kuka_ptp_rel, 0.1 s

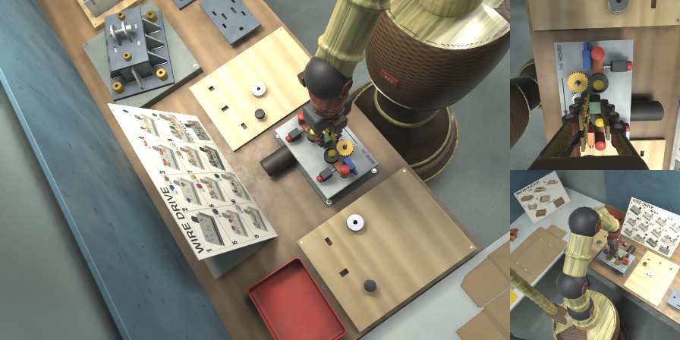R joints -5 7 33 106 0 34 -76, 498 37 105, 0 0 -100, 99 -16 0, 19. Torso joints 268. Camera 776 287 1007, -11 -33 -94, -72 68 -15

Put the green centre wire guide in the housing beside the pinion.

PTP_REL {A1 0.09, A2 -0.04, A3 0.03, A4 0.06, A5 0.00, A6 -0.06, A7 -0.09}
GRIP(9.7)
